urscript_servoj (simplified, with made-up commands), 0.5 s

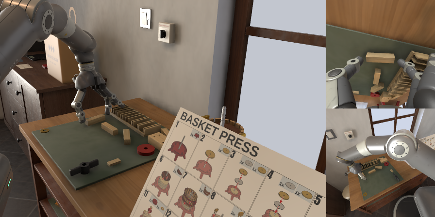R joints -60 55 12 60 -46 88 17, 374 605 846, 11 -17 -98, 84 54 -1, 96, tips 0 -61 176, 30 124 157, 0 59 178, -30 119 162. Torso joints 670. Base. Camera 345 -508 1316, 25 89 -38, 97 -26 3
servoj([-1.0533, 0.9675, 0.2126, 1.0454, -0.8004, 1.5282, 0.2892])
rq_move(93)
set_thumb([0.000, -0.061, 0.176])
set_index([0.030, 0.124, 0.157])
set_middle([0.000, 0.059, 0.178])
set_ring([-0.030, 0.119, 0.162])
set_torso([0.670])
set_base([0.000, 0.000, 0.0000])

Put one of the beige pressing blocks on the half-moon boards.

servoj([-1.0527, 0.9736, 0.2133, 1.0505, -0.7974, 1.5124, 0.2984])
rq_move(108)
set_thumb([0.000, -0.055, 0.176])
set_index([0.030, 0.126, 0.155])
set_middle([0.000, 0.049, 0.178])
set_ring([-0.030, 0.124, 0.156])
set_base([0.000, 0.000, -0.0005])
